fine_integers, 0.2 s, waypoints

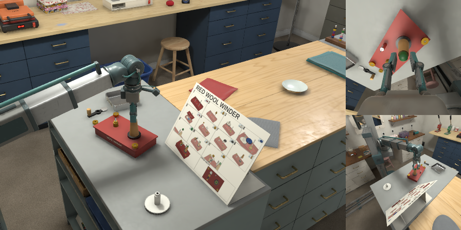R 313 -653 149, 0 0 -100, -98 19 0, 33. Base. Camera -911 -515 986, 80 -20 -56, -22 -98 4
31265,-65313,14864,-19924,24233,-19,3291,0,0,0

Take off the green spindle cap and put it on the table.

31265,-65308,14867,-19976,24297,19,987,2,2,-2
